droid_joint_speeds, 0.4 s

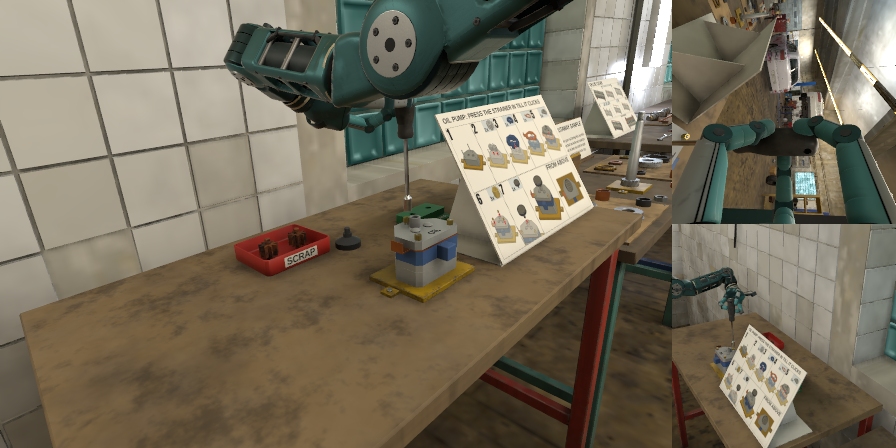R joints -11 55 45 -56 -99 128, 596 -122 306, -34 -94 -7, -55 14 82, 31, tips 0 -21 150, 18 11 149, -26 15 151. Torso joints 758. Base. Camera 84 351 346, 79 -51 -34, -56 -82 -8

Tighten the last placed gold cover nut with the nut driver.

[0.00, 0.02, -0.09, 0.02, 0.03, 0.07, 0.89, 0.000, 0.000, 0.000, 0.000, 0.000, 0.000, 0.000, 0.002, 0.002, 0.000, 0.000, 0.000, 0.000]
